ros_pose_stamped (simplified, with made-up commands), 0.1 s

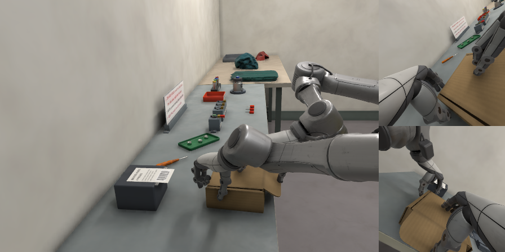R 609 56 70, 28 10 -96, 96 2 28, 102, tips 9 -6 134, 25 113 135, 6 112 136, -11 113 131. L 739 142 59, 14 -14 -98, -82 53 -19, 54, tips 13 -16 134, 25 -86 135, 7 -86 135, -11 -43 71. Base. Camera 577 870 509, 27 -91 -33, -96 -26 -7
right_pose: {position: {x: 0.6089, y: 0.0557, z: 0.0697}, orientation: {x: 0.689, y: 0.709, z: 0.134, w: 0.067}}
right_gripper: {position: 0.1024}
right_thumb: {thumb_x: 0.0094, thumb_y: -0.0060, thumb_z: 0.1336}
right_index: {index_x: 0.0250, index_y: 0.1127, index_z: 0.1348}
right_middle: {middle_x: 0.0061, middle_y: 0.1124, middle_z: 0.1358}
right_ring: {ring_x: -0.0114, ring_y: 0.1133, ring_z: 0.1313}
left_pose: {position: {x: 0.7395, y: 0.1421, z: 0.0592}, orientation: {x: -0.474, y: 0.875, z: -0.094, w: 0.028}}
left_gripper: {position: 0.0536}
left_thumb: {thumb_x: 0.0129, thumb_y: -0.0158, thumb_z: 0.1341}
left_index: {index_x: 0.0252, index_y: -0.0856, index_z: 0.1352}
left_middle: {middle_x: 0.0068, middle_y: -0.0855, middle_z: 0.1352}
left_ring: {ring_x: -0.0110, ring_y: -0.0431, ring_z: 0.0714}
base: {forward: 0.0000, left: 0.0000, turn_left: 0.000}

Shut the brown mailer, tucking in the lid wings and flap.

right_pose: {position: {x: 0.6064, y: 0.0546, z: 0.0595}, orientation: {x: 0.686, y: 0.698, z: 0.172, w: 0.110}}
right_gripper: {position: 0.1037}
right_thumb: {thumb_x: 0.0087, thumb_y: -0.0105, thumb_z: 0.1327}
right_index: {index_x: 0.0246, index_y: 0.1126, index_z: 0.1341}
right_middle: {middle_x: 0.0067, middle_y: 0.1130, middle_z: 0.1350}
right_ring: {ring_x: -0.0113, ring_y: 0.1134, ring_z: 0.1313}
left_pose: {position: {x: 0.7392, y: 0.1405, z: 0.0547}, orientation: {x: -0.473, y: 0.875, z: -0.094, w: 0.029}}
left_gripper: {position: 0.0538}
left_thumb: {thumb_x: 0.0133, thumb_y: -0.0156, thumb_z: 0.1341}
left_index: {index_x: 0.0251, index_y: -0.0849, index_z: 0.1352}
left_middle: {middle_x: 0.0068, middle_y: -0.0856, middle_z: 0.1352}
left_ring: {ring_x: -0.0111, ring_y: -0.0431, ring_z: 0.0715}
base: {forward: -0.0002, left: 0.0000, turn_left: 0.000}
